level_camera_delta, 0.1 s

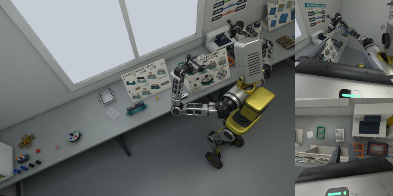R 477 1279 1385, -33 85 41, 78 0 63, 23. L 219 1071 958, 78 25 58, 60 -3 -80, 110. Base. Camera 1629, -12 83 54, 99 15 0

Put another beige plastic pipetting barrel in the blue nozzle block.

R500500500500500500500 L500500500500500500500 B486501444
